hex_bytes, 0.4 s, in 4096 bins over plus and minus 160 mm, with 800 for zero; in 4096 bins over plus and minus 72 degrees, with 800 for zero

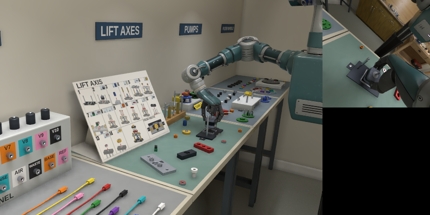R 246 434 1384, 0 100 0, 91 -1 -40, 38, tips 15 20 124, 24 72 126, 7 73 125, -10 43 56, -22 42 51. Base. Camera 504, 1 27 96, 100 -5 0

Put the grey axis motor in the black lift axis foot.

800814853800801871C3C800800800800800800800800800800800800800800800800800800
